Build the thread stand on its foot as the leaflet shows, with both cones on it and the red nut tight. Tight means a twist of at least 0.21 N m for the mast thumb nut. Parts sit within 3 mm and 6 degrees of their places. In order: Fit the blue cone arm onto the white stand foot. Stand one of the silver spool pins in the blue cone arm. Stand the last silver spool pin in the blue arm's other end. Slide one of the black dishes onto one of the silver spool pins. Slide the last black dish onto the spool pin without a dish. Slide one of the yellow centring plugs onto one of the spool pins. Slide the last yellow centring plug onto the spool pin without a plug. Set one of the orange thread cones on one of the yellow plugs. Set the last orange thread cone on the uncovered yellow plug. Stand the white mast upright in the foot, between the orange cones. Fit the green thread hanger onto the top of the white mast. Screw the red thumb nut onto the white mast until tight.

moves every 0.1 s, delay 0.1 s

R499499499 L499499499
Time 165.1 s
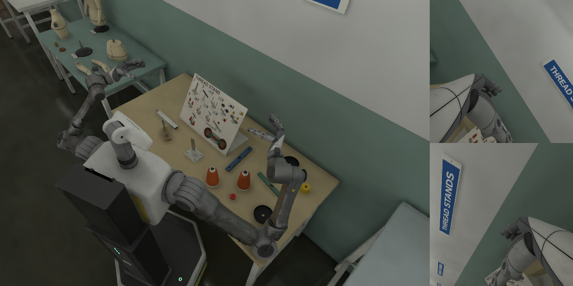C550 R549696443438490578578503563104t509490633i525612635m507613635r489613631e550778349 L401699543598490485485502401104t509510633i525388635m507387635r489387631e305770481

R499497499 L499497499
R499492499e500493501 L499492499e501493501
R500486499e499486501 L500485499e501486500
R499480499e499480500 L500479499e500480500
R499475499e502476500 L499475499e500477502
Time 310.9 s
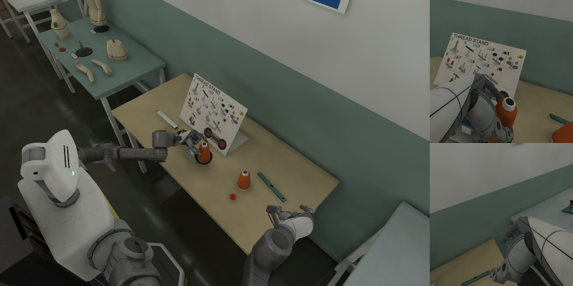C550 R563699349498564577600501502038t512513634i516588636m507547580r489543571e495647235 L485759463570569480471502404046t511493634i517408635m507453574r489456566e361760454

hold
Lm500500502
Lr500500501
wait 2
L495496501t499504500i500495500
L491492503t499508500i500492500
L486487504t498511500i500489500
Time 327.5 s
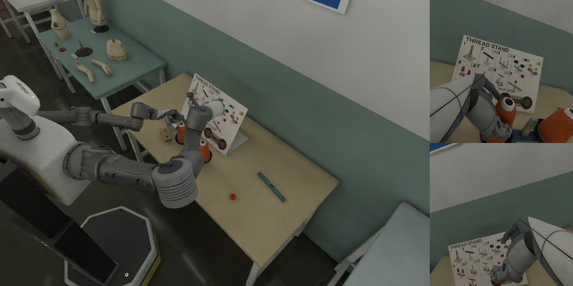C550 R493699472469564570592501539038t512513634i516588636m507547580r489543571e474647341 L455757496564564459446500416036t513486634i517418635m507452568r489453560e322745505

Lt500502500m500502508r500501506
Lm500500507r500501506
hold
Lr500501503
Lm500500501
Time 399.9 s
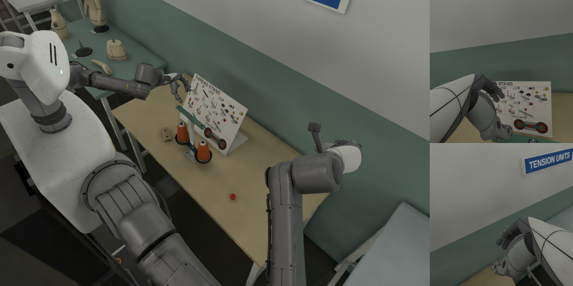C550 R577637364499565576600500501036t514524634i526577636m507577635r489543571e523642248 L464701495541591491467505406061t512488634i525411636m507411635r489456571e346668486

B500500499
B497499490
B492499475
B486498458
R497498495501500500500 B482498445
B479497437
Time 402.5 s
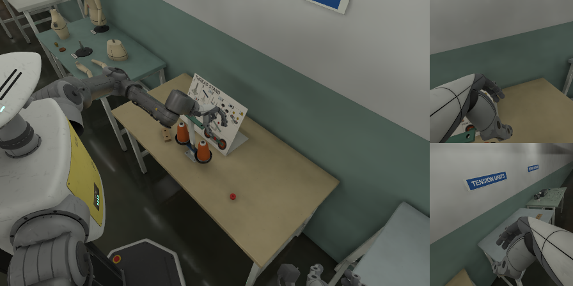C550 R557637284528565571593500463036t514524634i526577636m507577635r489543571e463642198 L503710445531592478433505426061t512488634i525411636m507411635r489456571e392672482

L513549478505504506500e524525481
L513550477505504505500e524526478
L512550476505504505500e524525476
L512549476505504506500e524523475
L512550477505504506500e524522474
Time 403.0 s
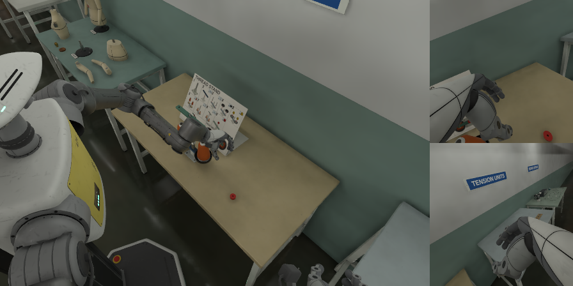C550 R557637284528565571593500463036t514524634i526577636m507577635r489543571e463642198 L511737433519597485427504432061t512488634i525411636m507411635r489456571e404686471

L512550478505504505500e524520473
L513550477505504505500e525519471
L513550477505504505500e525518468
L512550478505504506500e525516466
L511547479505504505500e525514465
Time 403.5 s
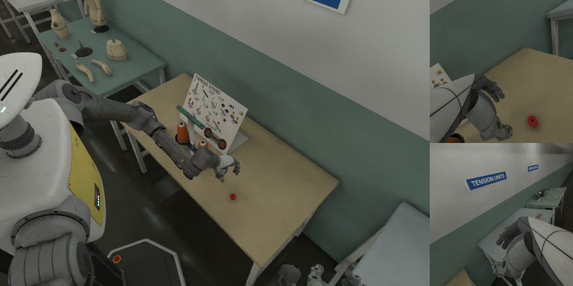C550 R558637284528565571593500463036t514524634i526577636m507577635r489543571e463642197 L518766420507600493422502438061t512488634i525411636m507411635r489456571e418697455

L511543480505504504500e523512465
L508532485503503503500e518509471
L504520491502501502500e512505481
L501510497501500501500
hold
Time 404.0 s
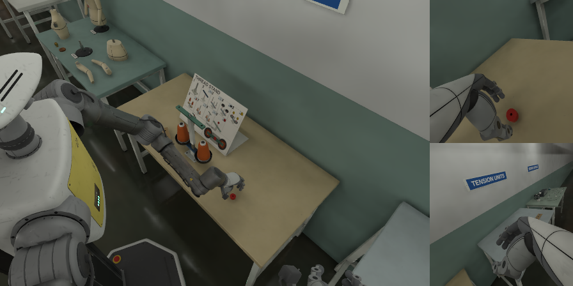C550 R558637284528565571593500463036t514524634i526577636m507577635r489543571e463642198 L522784412500600500418500442061t512488634i525411636m507411635r489456571e428702440

hold
hold
hold
L499502499t500498500i500501500m500502500
L499506497t501495500i500505500m500505500
L499510497500501500500m500505500
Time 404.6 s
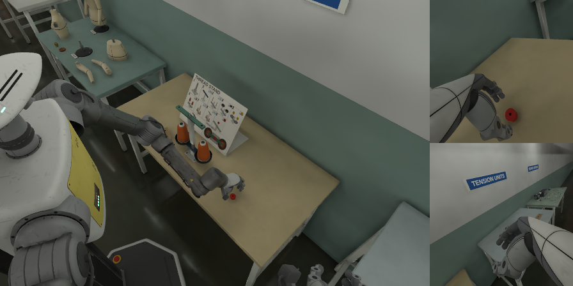C550 R557637284528565571593500463036t514524634i526577636m507577635r489543571e463642198 L522784412500600500419500442060t512487634i525411636m507411635r489456571e429703439

L499513498t501495500i500505500m500505500
L499513500t501496500i500505500m500505500
L499509500t501496500i500506500m500505500
L498504500t501496500i500506500m500505500
Lt501496500i500506500m500505500
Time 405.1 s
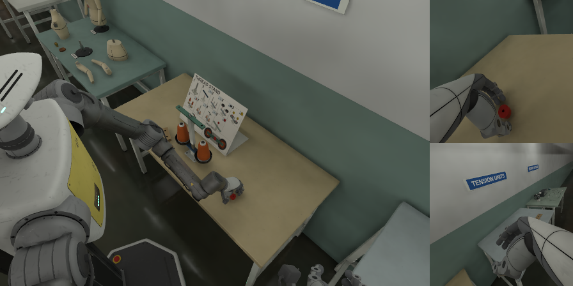C550 R557637284528565571593500463036t514524634i526577636m507577635r489543571e463642198 L522791411500600500418500443045t514480634i525420636m507419635r489456571e429705435

Lt501496500i500506500m500505500
Lt501496500i500506500m500505500
Lt501496500i500506500m500505500
Lt501496500i500506500m500505500
Lt501496500i500506500m500505500
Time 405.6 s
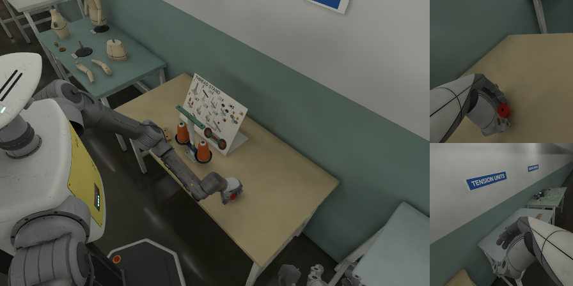C550 R557637284528565571593500463036t514524634i526577636m507577635r489543571e463642198 L522791411500600500418500443030t514474634i525429636m507427635r489456571e429705434

Lt501496500i500506500m500505500
Lt500501500i500501499m500505500
Lt500497499i500503499m500502499
Lt501489498i499506498m500503498r500500498
Lt502482496i499508498m500505497r500500497
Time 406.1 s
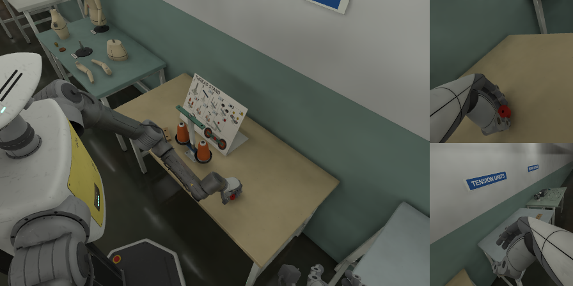C550 R557637284528565571593500463036t514524634i526577636m507577635r489543571e463642198 L522791411500600500418500443025t514474634i526433636m507433636r489456571e429705435

Lt501486497i499507498m500505498r500500497
Lt501487497i499508498r500500497
Lt501487497r500500497
Lt501487497r500500497
hold
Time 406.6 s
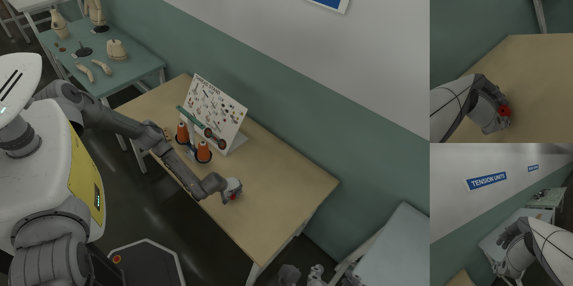C550 R557637284528565571593500463036t514524634i526577636m507577635r489543571e463642198 L522791411500600500418500443022t515472634i526434636m507432635r489456567e429705434

L499496501t501486497m499506498r500499497
L499490501t501486497r500499497
L498481502t501486497r500499497
L497472504t501485496i498508497r500499498e498492517
L493462508500499500500t502484496i498509497m500507497r500499498e496488524
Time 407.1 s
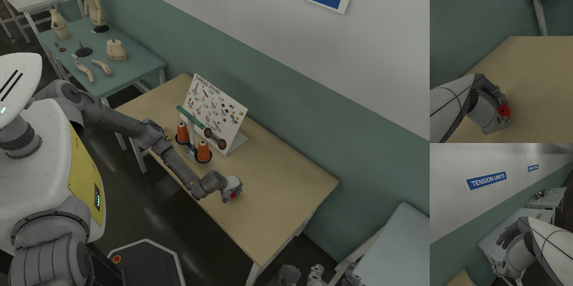C550 R558637284528565571593500463036t514524634i526577636m507577635r489543571e463642198 L522787411500600500418500443022t515471634i526434636m506433635r489455562e428704437

L490453512500498500500t502483495i498510497r500499499e493486528
L488448515499497500500t502482495m500508497r500499499e491485529
L486446517499497500500t502482495e491484529
L484446519500497501500t502482495e491483528
L482448522500496501500t502482495i498511496e490482527
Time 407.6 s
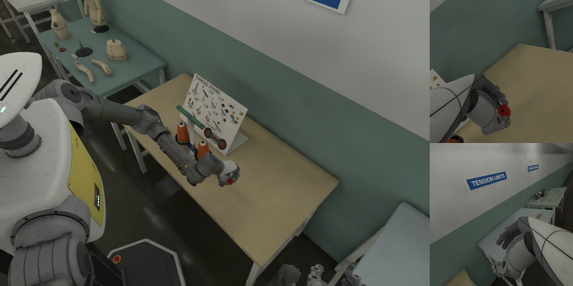C550 R557637284528565571593500463036t514524634i526577636m507577635r489543571e463642198 L517762417501600499420500440022t515471634i526434636m507433635r489454560e423697452

L479452527500495500500t502482495e486481527
L475456532500495500500t502482495
L472458536500494501500t502482495
L471459537500494501500t502482495
L472459537500494501500t502482495e478475527
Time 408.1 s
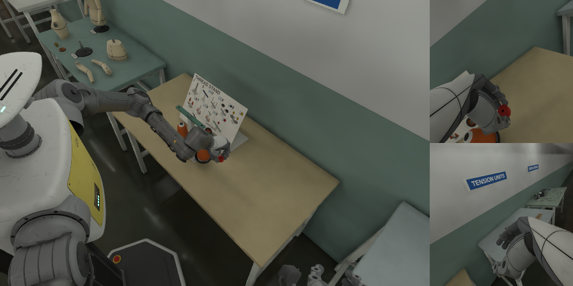C550 R557637284528564571593500463036t514524634i526577636m507577635r489543571e463642198 L506737432501600499426500433022t515471634i526435636m507433635r489454560e413687467

L472459536500494501500t502482495e477472526
L472459537500493501500t502482495e476471524
L471459537500493501500t502482495e474469523
L471459537500494501500t502482495e472467522
L471460537501494500500t502482495e471464520
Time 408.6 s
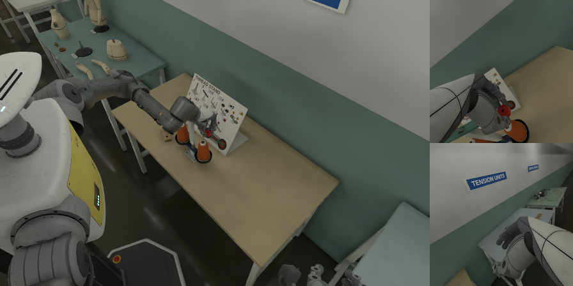C550 R557637284528565571593500463036t514524634i526577636m507577635r489543571e463642198 L491715452501600499434500425022t515471634i526435636m507433635r489454560e398672481

L471465537501493500500t502482495
L471475537500493501500t502482495
L472494536500494501500t502482495
L474511533500495500500t502482495
L480516525500496500500t502482495
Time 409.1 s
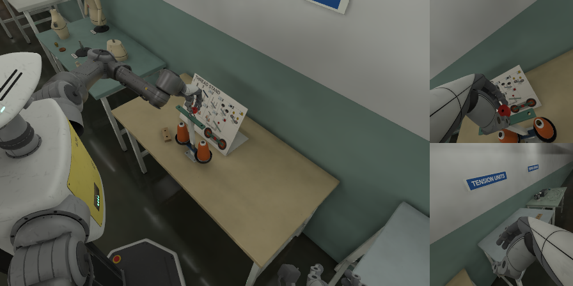C550 R557637284528564571593500463036t514524634i526577636m507577635r489543571e463642198 L476701471500600499443500418022t515471634i526435636m507433635r489454560e380655489

L487514516500497500500t502482495
L493507507t502482495
L497502501501499500500t502482495m500507497
Lt502482495
Lt502482495
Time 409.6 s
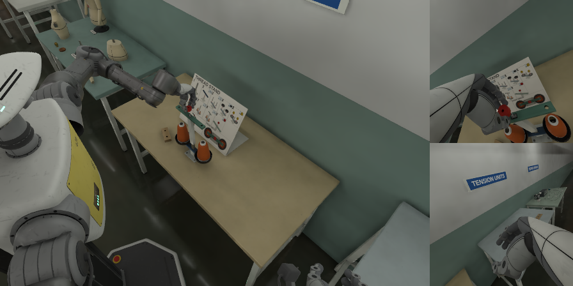C550 R557637284528565571593500463036t514524634i526577636m507577635r489543571e463642198 L470707479500600499447500415022t515471634i526435636m507433635r489454560e372653489

L499499500t502482495
Lt502482495
Lt502482495
Lt502482495
Lt502482495
Lt502482495
L499499499t502482495
Lt502482495
Lt502482495
Lt502482495
Lt502482495
Lt502482495
L500500500t502482495
L500501499t502482495
